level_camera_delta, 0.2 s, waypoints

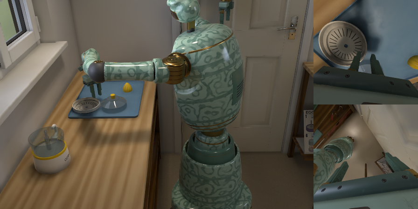R 385 547 1954, 0 100 0, 47 0 88, 110. L -358 793 1542, 0 100 1, 73 -1 68, 28. Base. Camera 1651, -2 49 87, 100 5 0

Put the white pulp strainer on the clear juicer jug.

R500500500 L499511501 B500500500
